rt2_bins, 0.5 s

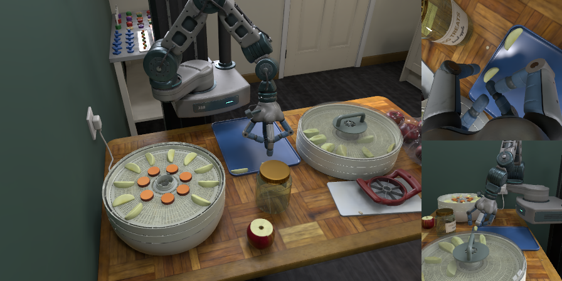R 405 147 70, 32 -9 -94, -90 29 -33, 23, tips 0 -45 157, 21 0 125, 0 -4 147, -21 0 125. Base. Camera 1193 -274 772, -77 22 -60, 31 95 -5

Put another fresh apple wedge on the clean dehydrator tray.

0 127 133 106 125 126 134 219 128 128 128 128 128 128 128 128 128 128 128 128 128 128 128
